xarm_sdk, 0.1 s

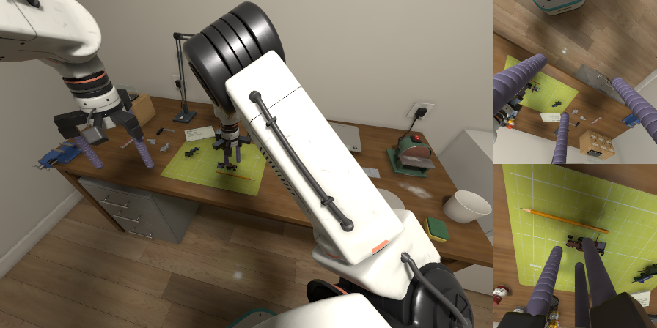R 662 -290 64, 0 0 -100, -26 97 0, 40. L 560 21 320, 0 0 -100, 0 100 0, 116. Camera 126 -42 635, 60 -36 -71, -51 -86 0
right.set_servo_cartesian([662.4, -290.1, 64.0, 180.0, -0.1, -164.8])
right.set_gripper_position(289)
left.set_servo_cartesian([559.8, 20.9, 319.7, 179.9, -0.1, 180.0])
left.set_gripper_position(850)

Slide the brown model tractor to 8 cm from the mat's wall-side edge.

right.set_servo_cartesian([664.5, -291.2, 51.4, 180.0, -0.1, -164.3])
left.set_servo_cartesian([560.0, 20.9, 319.5, 180.0, 0.0, 180.0])
